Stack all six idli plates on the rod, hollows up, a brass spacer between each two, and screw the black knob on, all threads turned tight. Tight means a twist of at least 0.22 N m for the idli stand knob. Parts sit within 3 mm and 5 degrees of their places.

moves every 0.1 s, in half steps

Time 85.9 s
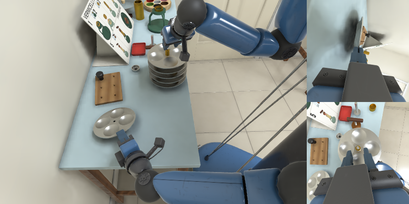C552 R514607398479580556594500535032e600592372 L468642325452533581482406528003e568589266

L499498504
L499488504
L498480502
L500486500500500500500
L500494500
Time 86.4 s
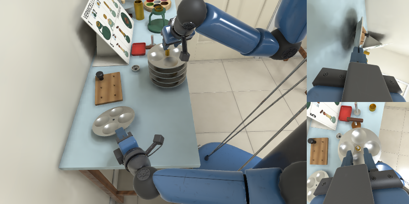C552 R514607398479580556594500535032e600592372 L468640326452534581482406529003e569590267

hold
hold
R475494498500492498500
R447486496497482494503 L502494502
R420482494495474493500 L506478511504502501500
R402482495494470491507 L512458524506506501500
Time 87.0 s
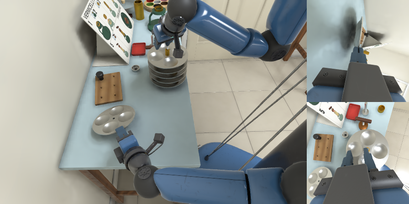C552 R504604397475582552589498546032e589592371 L469637327453533582483406528003e570590267

R394484496494468491500 L526442547512512502500
R392486499495466493504 L537434567518516501500
R393490503495464495500 L544432576522518501500
R393492505495466497505 L547430578527518502500
R396498506496466499500 L548430573526516500500
